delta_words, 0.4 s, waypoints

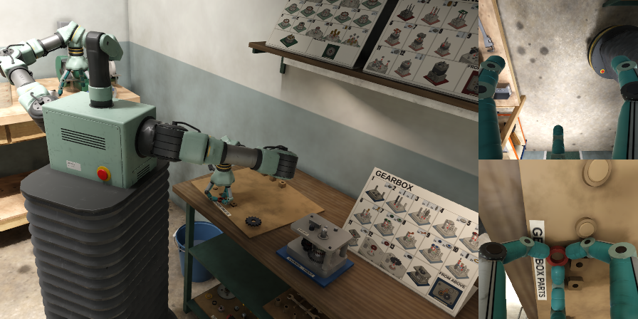R -1 835 1301, 0 100 0, 99 0 12, 23, tips 0 -21 132, 17 9 131, -17 9 131. L -656 522 1630, 0 100 0, 95 0 -32, 142, tips 0 82 147, 71 -41 147, -71 -41 147. Base. Camera 842, 4 44 90, 100 -9 0

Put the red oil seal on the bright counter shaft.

R up 36 close 15t500504499i495497497m506497497 L right 0 B500500500
